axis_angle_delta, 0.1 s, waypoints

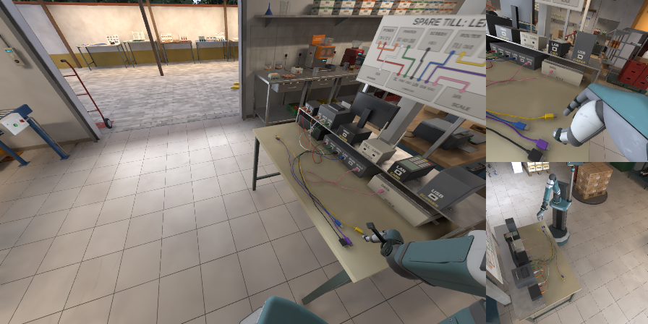R 506 -53 136, 33 33 -88, 74 -67 3, 18, tips 15 24 124, 15 70 126, 6 43 75. Base. Head 32 42. Camera 10 218 766, 63 40 -67, 54 -84 0

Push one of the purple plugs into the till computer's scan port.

position: 1.4 -0.3 -2.0; rotation: -0.16 0.01 0.99 0.4; gripper: 1.7; thumb: 0.1 0.0 0.0; index: 0.0 0.0 0.0; middle: 0.0 0.0 0.0
base: 0.0 0.0 0.0
head: -0.2 0.0
